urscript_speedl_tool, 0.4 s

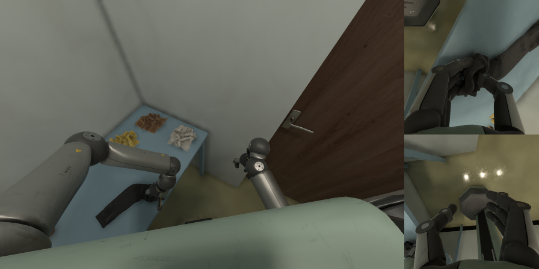R 217 722 292, 0 100 2, 85 1 -52, 57, tips 0 -38 145, 23 36 147, 0 36 147, -23 36 147. L -254 826 194, -45 89 -4, -89 -45 -5, 6, tips 0 10 144, 23 -6 145, 0 -13 147, -23 -7 146. Base. Head -9 54. Camera 1657, 0 81 58, 100 0 0

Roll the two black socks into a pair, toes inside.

speedl(in_tool([-0.001, -0.001, 0.000, 0.00, 0.00, 0.00]), a=5) # right
rq_move(140) # right
set_thumb([0.000, 0.000, 0.000]) # right
set_index([0.000, 0.000, 0.000]) # right
set_middle([0.000, 0.000, 0.000]) # right
set_ring([0.000, 0.000, 0.000]) # right
speedl(in_tool([0.001, 0.023, -0.015, 0.60, -0.01, 0.01]), a=5) # left
rq_move(255) # left
set_thumb([0.000, 0.000, 0.000]) # left
set_index([0.000, 0.000, 0.000]) # left
set_middle([0.000, 0.000, 0.000]) # left
set_ring([0.000, 0.000, 0.000]) # left
set_base([0.000, 0.000, 0.000])
set_head([0.00, 0.00])
